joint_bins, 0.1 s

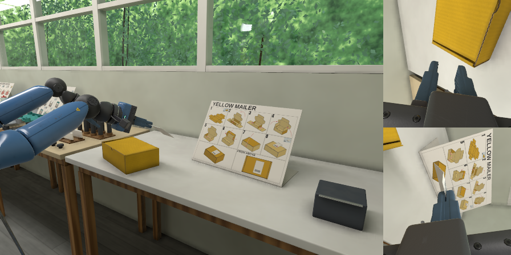R joints -25 -5 113 -35 -47 -54, 573 -87 213, 93 -3 -37, 37 -1 93, 0. L joints 0 -10 126 0 -70 -92, 511 213 181, 71 -1 -70, -70 3 -71, 28. Torso joints 736. Base. Camera 111 -844 405, 65 72 -23, 75 -67 1

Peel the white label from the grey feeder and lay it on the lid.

128 128 128 128 128 128 1 128 128 128 128 128 128 76 128 126 130 128
